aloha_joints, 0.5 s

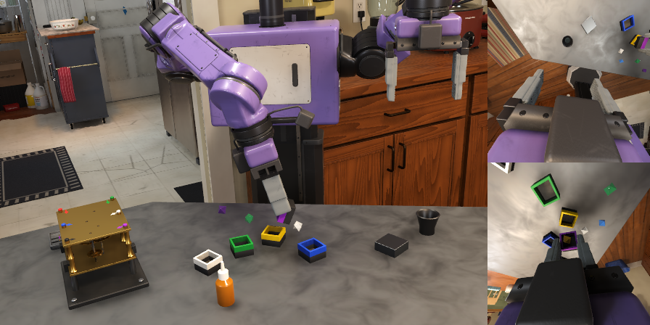R joints 117 -9 43 53 2 -79 134, 579 72 81, -6 26 -96, -97 -24 0, 33. L joints 155 46 37 92 -15 -112 63, 491 313 246, 0 0 -100, 0 -100 0, 94. Torso joints 687. Camera 1359 188 459, -91 -20 -36, -19 98 -8
[2.702, 0.805, 0.650, 1.613, -0.253, -1.952, 1.104, 1.00, 2.048, -0.152, 0.742, 0.922, 0.043, -1.378, 2.342, 0.35, 0.687]

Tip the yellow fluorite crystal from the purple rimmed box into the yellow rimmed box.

[2.701, 0.804, 0.650, 1.613, -0.253, -1.952, 1.104, 1.00, 2.144, 0.056, 0.706, 1.330, 0.032, -0.751, 2.376, 0.25, 0.687]
